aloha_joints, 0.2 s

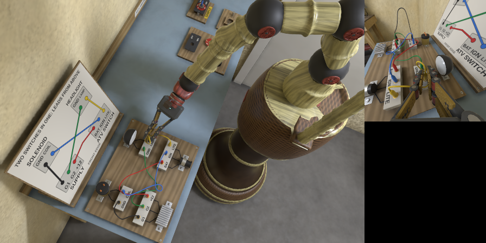R joints -20 18 73 74 114 49 15, 502 380 971, 19 80 -56, 98 -22 3, 9. Torso joints 419. Base. Camera 368 780 2127, 3 -41 -91, -90 -40 15
[-0.357, 0.322, 1.268, 1.285, 1.983, 0.847, 0.260, 0.07, 0.419, 0.000, 0.000, 0.000]

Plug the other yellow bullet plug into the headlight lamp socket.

[-0.358, 0.346, 1.273, 1.268, 1.989, 0.835, 0.251, 0.00, 0.419, 0.000, 0.000, 0.000]
